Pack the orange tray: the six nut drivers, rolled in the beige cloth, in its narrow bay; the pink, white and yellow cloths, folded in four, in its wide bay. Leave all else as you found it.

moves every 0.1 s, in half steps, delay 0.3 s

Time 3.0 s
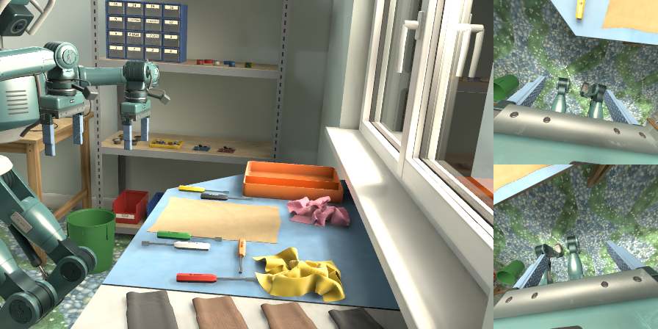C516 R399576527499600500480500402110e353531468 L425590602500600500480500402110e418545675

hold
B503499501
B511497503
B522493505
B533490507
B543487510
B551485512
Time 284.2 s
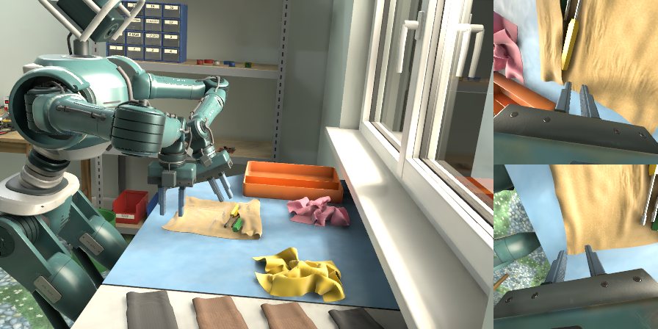C516 R463615529500600501600500493035e459545455 L495620576546589497412546512017e479551650

L461490505501498522500
L461498505502498519503
L459504506502498519500e499498506
L459502509501496517500
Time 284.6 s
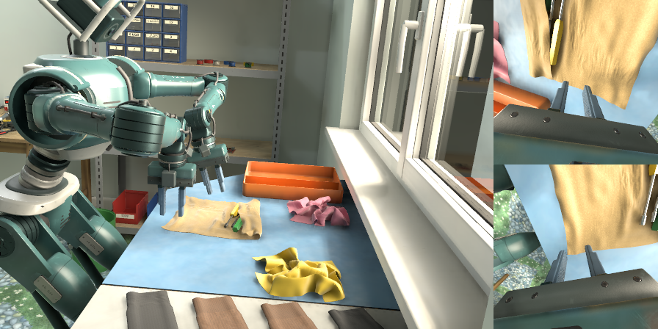C516 R463615529500600501600500493035e459545455 L487615577526597498404526513028e479548651

L457502510501496517500
L456504511501496517504
L456502511501496514500
L457502510501496512500
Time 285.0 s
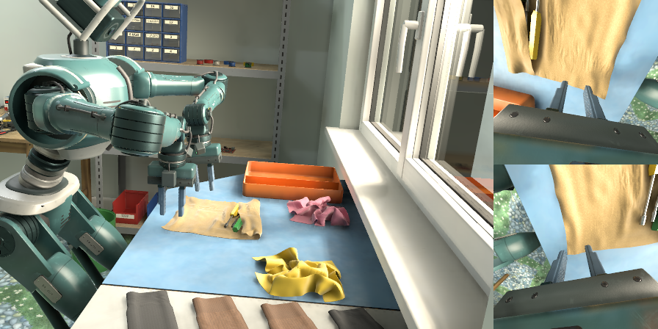C516 R463615529500600501600500493035e459545455 L478615579512599499401512511031e478548652

L475502507500498507500
L491502502
hold
hold
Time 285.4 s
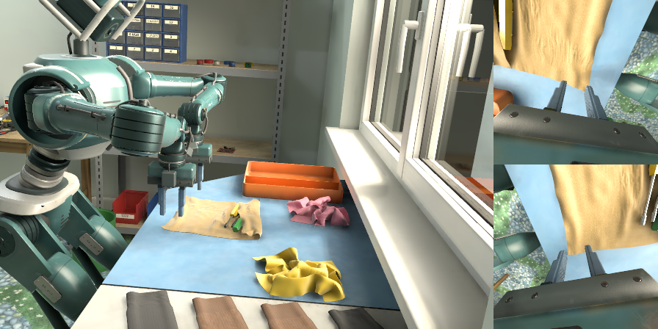C516 R463615529500600501600500492035e459545455 L468615581501600500400501508035e478550654

R500508500 L500508500
R502516499500502500500 L500514500500498500500
R503520498500504500500 L502518499
R503520498500504500500 L503520500500498500500
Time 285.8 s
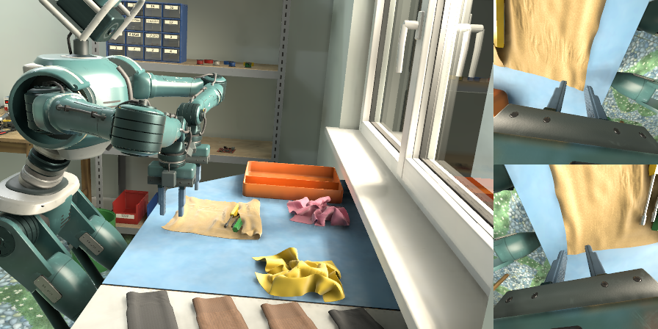C516 R463615529500600501600500493035e459545455 L467616581500600500400500508035e477550654

R502520496500504500500 L500522500500496500500
R502520496500504500500 L500522500
R502520499 L500520500500498500500
R502516499500502500500 L500516500500498500500
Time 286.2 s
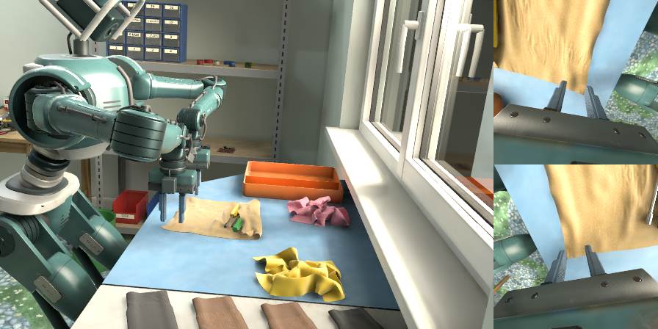C516 R463619529500600501600500490035e459547455 L467619581500600500400500507035e477552654

R502510499 L500510500
R502504499500502500500
hold
hold
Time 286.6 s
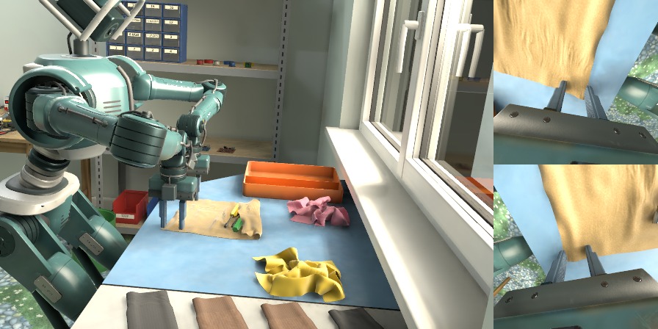C516 R463624528500600501599500488035e459550455 L467624581500600500400500504035e477555654

R502500499500500500494 L503502500500500500495
R503500500500500500490 L503502500500500500490
R504502499 L503500500
R503500500500500500495 L503500500500500500495
R503500500 L504502499
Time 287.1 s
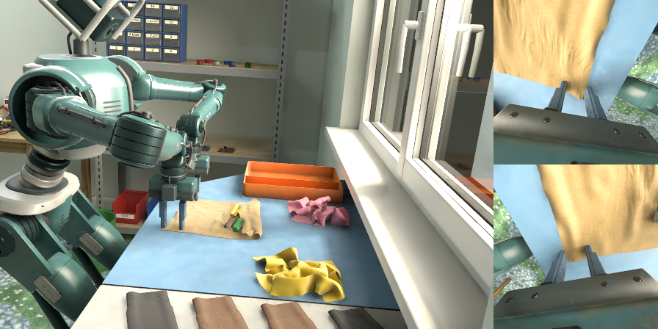C516 R463624528500600501599500487035e459550455 L467624581500600500400500504033e477555654

R503502500500500500495 L504502499500500500495
hold
R502500499500500500495 L503500500500500500496
hold
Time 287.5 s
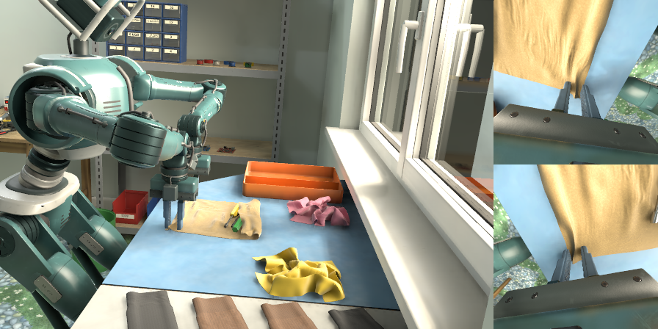C516 R464624528500600501599500487020e459550455 L468624581500600500400500504020e477555654

R504500499500500500497 L503502500500500500497
L503502500
R503502500500500500503 L503500500
hold
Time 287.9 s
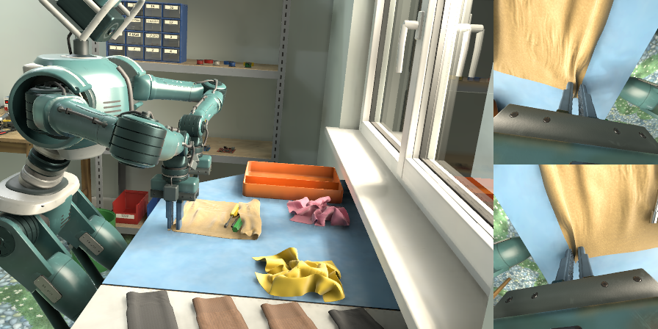C516 R465624528500600501599500487011e459550455 L468624581500600500400500504011e477555654

hold
R500500500500500500495 L502502499500500500495
hold
R503502500
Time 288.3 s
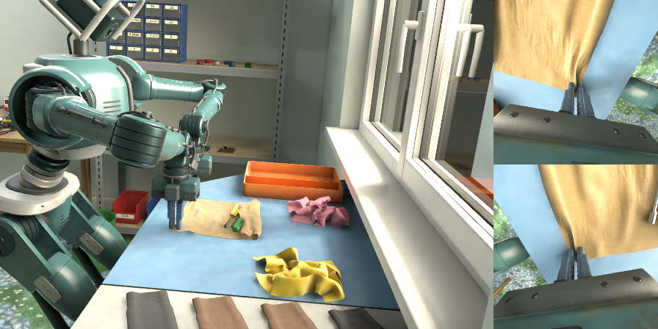C516 R465624528500600500599500487007e459550455 L469624581500600500400500504007e477555654

hold
hold
hold
R504488499500500493500 L506488501500500493500
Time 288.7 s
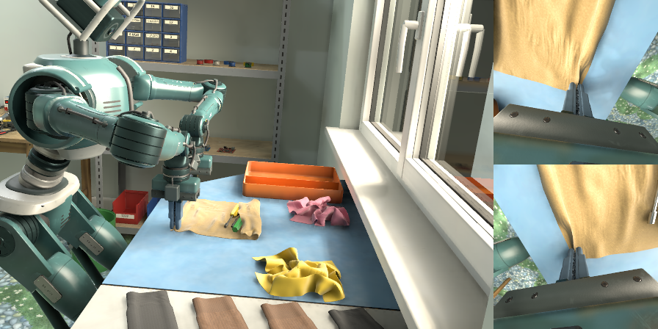C516 R465624528500600500599500487002e459550455 L469624581500600500400500504002e477555654

R509472498500500487500 L510474500499500486500e502474503
R512464499499500486500 L510464500499500486500
R514460499499500488500 L513460498499500488500
R524452499498500491500 L523452497498500491500
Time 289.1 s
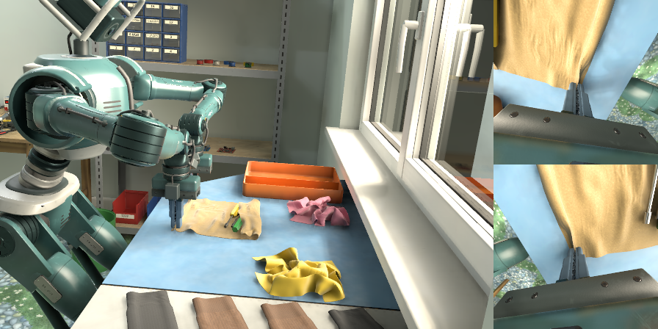C516 R466622528503600500599497487002e459549455 L470622581503600500400503504002e477554654

R538444497500500493500e494462495 L533442497501500494500
R546440495e492460496 L544438494501500494500
R551442494 L551442494500500497500
R560448492500500503500 L558450494501500504500
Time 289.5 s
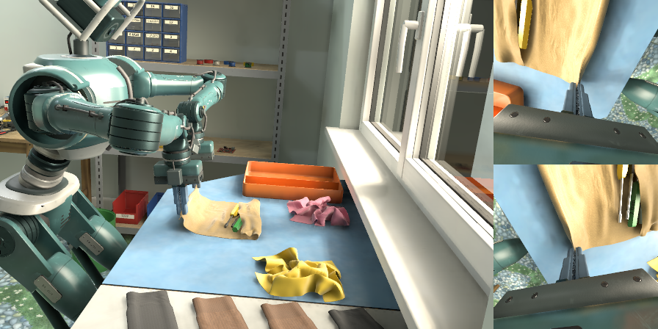C516 R471612528512599499599488487002e458544454 L474612581512599499401512504002e477548654

R570456492500500510500 L567458492501500512500
R574466491501500517500 L570466489501500517500
R576474490502500519500 L573476490500500520500
R576490490502500519500 L573490490500500520500
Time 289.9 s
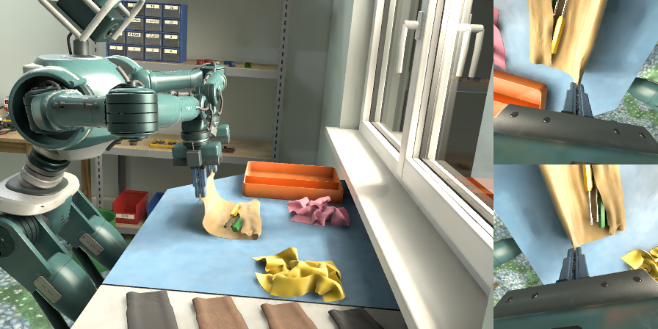C516 R483600526510599500599490487002e457537454 L486600579510599500401510504002e477541654

R574506489502500519500e527506535 L570506489502500519500
R571516491501500517500 L567516489501500517500
R567520489501500514500 L563520490501500514500e516512452
R561528491502500513500 L557528492501498512500e513512455
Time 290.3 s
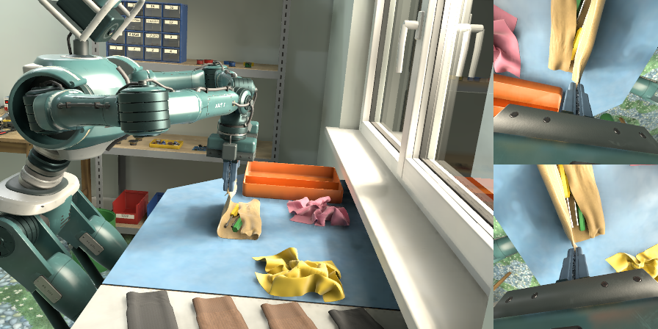C516 R498595524497600501599503487002e461537459 L500596577497600500400497504002e480541648

R556538490500500510500 L551538491501498512500e512522453
R548548491499500508500 L547546492500500510500e511526452
R542548493499500506500 L541548494500500507500
R525532496 L523532497
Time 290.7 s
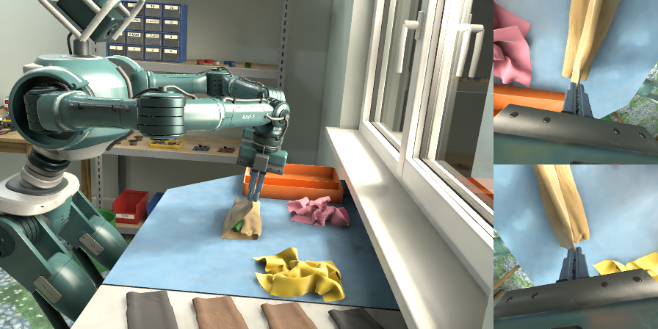C516 R514601522483599502598517488002e467540468 L515601574484599501401484504002e483544638

R509510498500500500500
hold
hold
hold
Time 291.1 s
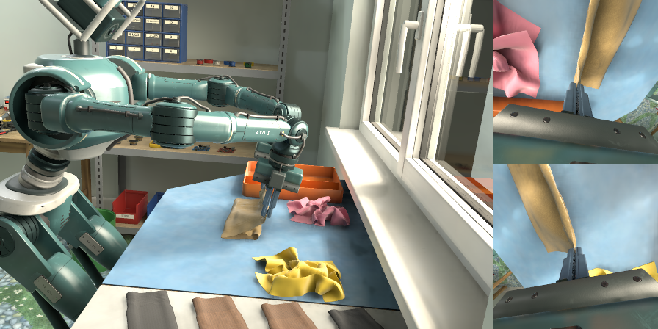C516 R521609520479598502597521488002e472546476 L522609573479598502402479504002e485549629

hold
hold
R506510498 L506510498
R513520498 L513522498
R516528498 L516530498
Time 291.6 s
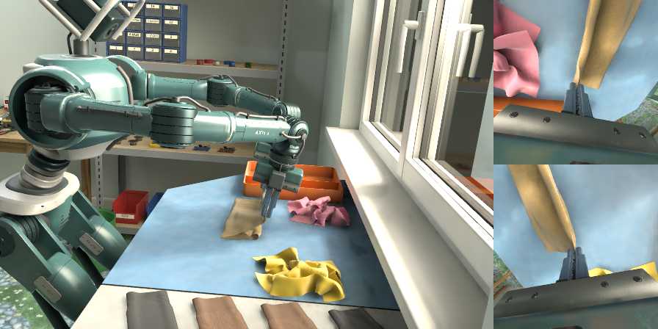C516 R521609520479598502597521488002e472546476 L522609573479598502402479504002e485549629

R519530498 L516532498
R519532498 L518532497
R519534498 L519532498
R518530497 L516528498
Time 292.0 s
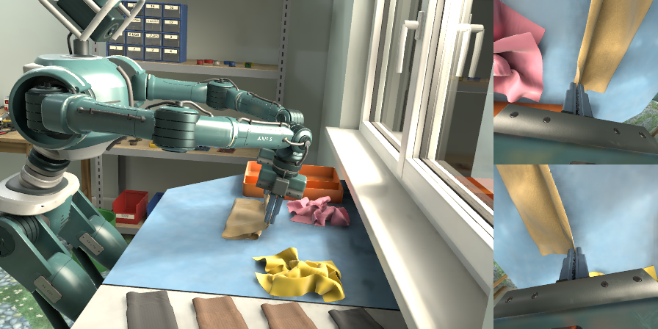C516 R523613520479598502597521488002e472548478 L524613573479598502402479504002e485551626

R513524498 L512522499
R507512500 L506514498
R503504500
hold
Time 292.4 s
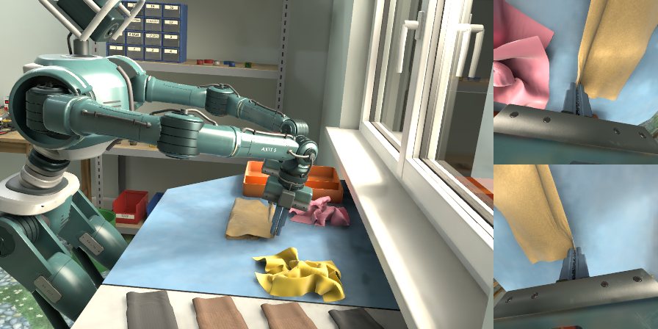C516 R527620519479598502597521488002e474552482 L528620573479598502402479504002e485555622

hold
R500502500500500500510 L501502502500500500510
R500504500 L500504500
R500504500 L500504500
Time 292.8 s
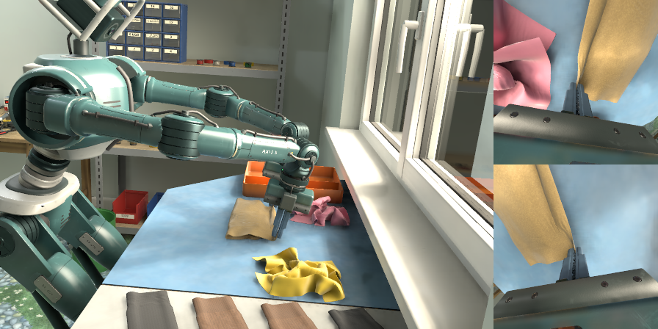C516 R528622519479598502597521488002e474553484 L529622572479598502402479504002e485556620

R500504500 L502504499
R503502500 L503504500
R507502500 L504502499
R510500500500500497500 L509500498499500498500
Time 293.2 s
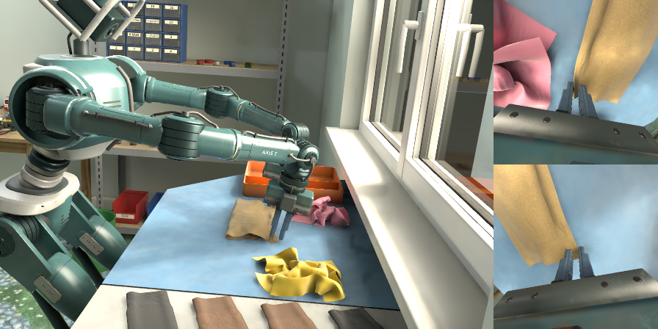C516 R528622519479598502597521488012e474554484 L529622572479598502402479504012e485556620

R514500499501500494500 L512500499499500496500
R516500498500500493500 L512500499498500491500
R517500499498500491500 L513500498499500488500
R517498499499500488500 L513498500500500490500
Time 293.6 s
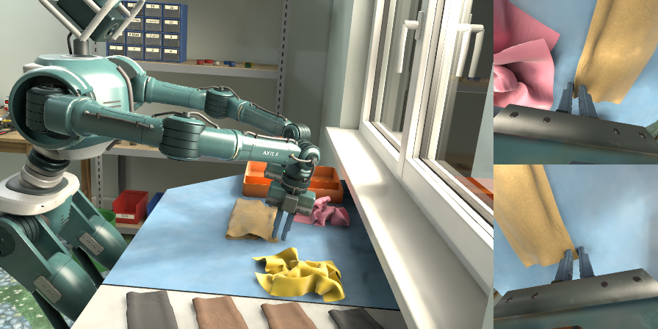C516 R529623519480598502597520488012e474554485 L530623572480598502402480504012e485557619

R517496499499500488500 L514496499500500490500
R516484498500502490500e501482494 L514484499500500490500
R512468499500500490505 L513468500500500490505
R498456501500500493500 L502456499498500491500e501468522
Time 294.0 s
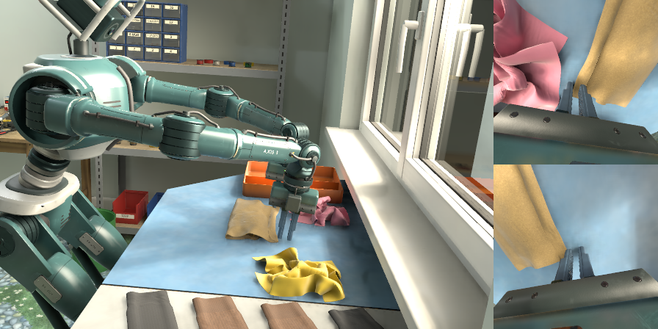C516 R534623519488599501599512488012e474554485 L533623572488599501401488504012e485556620

R485450504500500493510 L490450497500500493515
R475446504500500493500 L480446497501500494500
R466444505501500494514 L475444494501500494514
R458442507499500496500 L470442493499500496500
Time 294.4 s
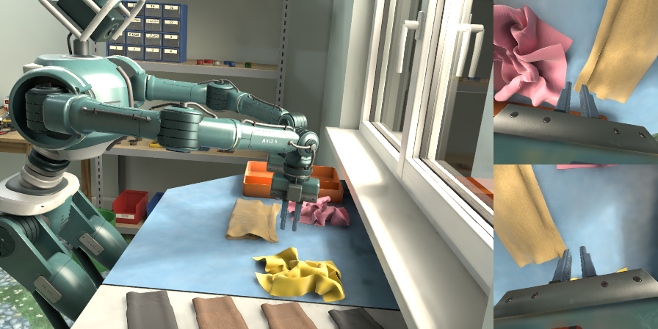C516 R535615519494600501599506487021e474549482 L535615572495600500400495504021e485552623

R453444508499500496500 L465444494499500496500
R468464504 L476464495
hold
L500502500
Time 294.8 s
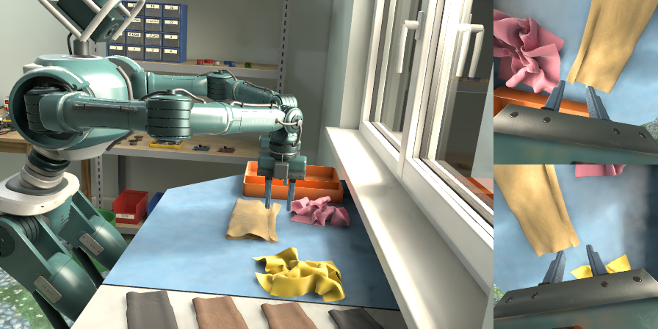C516 R527603520500600500599500488040e470542473 L529603570499600500400499504040e485545629

hold
R498500501500500500508 L497500500500500500508
R492506506e501494502 L493506498494500499500
R484510512497498500515 L485512494490502500517
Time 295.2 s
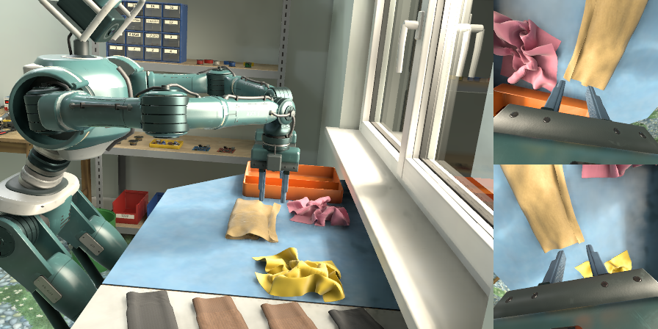C516 R524600521500600500599500487040e468539470 L527600570500600500400500504040e485543631

R479514519496498501500 L480514493486502501500
R475516519496498501513 L476514491484502502513
R473516521496498501500 L473516491484502502500
R471518522494498502515 L472518489483502501515e493514533
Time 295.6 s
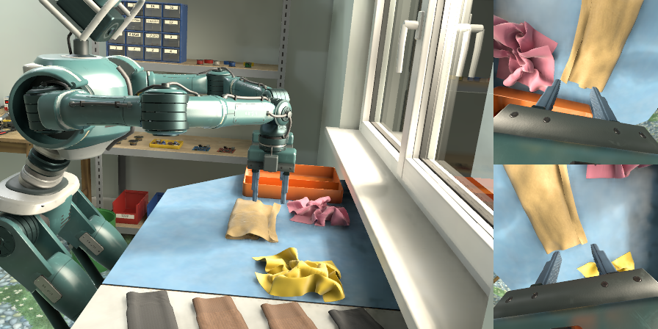C516 R522601523500600499599500488058e468539470 L524601569500600495400500505058e484544634

R471518522494496502500 L473518491483502501500e490514533
R471518522494496499514 L473518491483500501514e488518534
R473518521494498499500 L473516491483500501500
R475516519496498501509 L476514491483502501509
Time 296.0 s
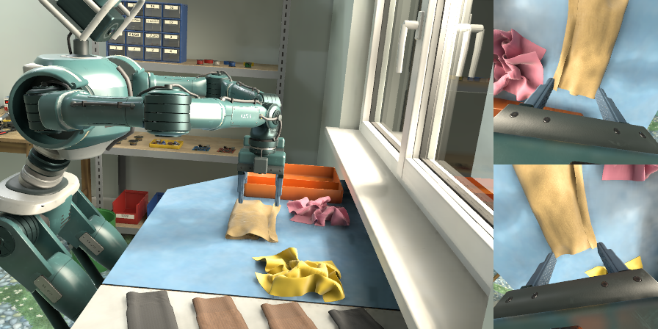C516 R516605527499600495599500490082e469539471 L518605567499598482400500506082e483547641

R477514515496498501500 L480514493486502501500
R480512513 L481512495488502501500
R489506508498498501500 L489506496
hold
